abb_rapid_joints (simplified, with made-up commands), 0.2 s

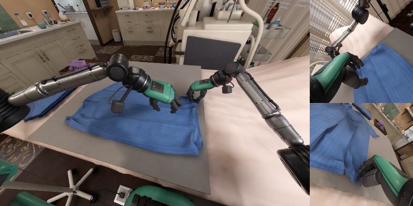R joints 65 18 -38 67 74 -81 -54, 613 -62 800, 1 4 -100, 15 99 4, 8, tips 15 35 125, 21 59 126, 4 59 125, -13 59 122, -28 61 109. L joints 83 62 -68 129 90 -56 -25, 428 66 906, 23 -6 -97, -8 99 -8, 39, tips 15 -20 125, 21 -74 125, 4 -74 126, -13 -75 122, -28 -76 109. Torso joints 173. Base. Head 15 35. Camera 176 23 1216, 65 21 -73, 25 -97 -6
T_ROB_R: MoveAbsJ [65.4,18.5,-38.4,66.9,73.7,-81.1,-54.4], v10, fine, tool0;
T_ROB_R: g_MoveTo 8.4;
T_ROB_R: Set_thumb [15.1,35.3,124.8];
T_ROB_R: Set_index [21.0,58.8,125.6];
T_ROB_R: Set_middle [3.8,58.6,125.4];
T_ROB_R: Set_ring [-12.5,59.0,121.6];
T_ROB_R: Set_little [-27.7,60.8,109.3];
T_ROB_L: MoveAbsJ [83.0,61.5,-68.2,129.0,89.9,-56.4,-24.7], v10, fine, tool0;
T_ROB_L: g_MoveTo 39.1;
T_ROB_L: Set_thumb [14.7,-19.9,124.7];
T_ROB_L: Set_index [21.1,-74.0,125.4];
T_ROB_L: Set_middle [3.9,-74.0,125.6];
T_ROB_L: Set_ring [-12.7,-74.7,121.5];
T_ROB_L: Set_little [-27.9,-76.1,109.4];
Set_torso [173.4];
Set_base [0.0,0.0,0.0];
Set_head [15.0,35.0];

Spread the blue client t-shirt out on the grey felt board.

T_ROB_R: MoveAbsJ [65.6,18.3,-38.3,66.6,73.9,-81.3,-54.5], v10, fine, tool0;
T_ROB_R: g_MoveTo 9.5;
T_ROB_R: Set_thumb [14.1,34.1,124.4];
T_ROB_R: Set_middle [4.6,58.6,125.6];
T_ROB_R: Set_ring [-12.6,59.6,122.0];
T_ROB_R: Set_little [-27.9,60.7,109.6];
T_ROB_L: MoveAbsJ [80.3,61.4,-64.3,128.0,89.2,-57.0,-24.1], v80, fine, tool0;
T_ROB_L: Set_thumb [14.8,-19.6,124.7];
T_ROB_L: Set_index [21.1,-73.5,125.4];
T_ROB_L: Set_ring [-12.6,-74.2,121.5];
T_ROB_L: Set_little [-27.8,-76.3,109.4];
Set_torso [172.2];
Set_base [-0.1,0.0,0.0];
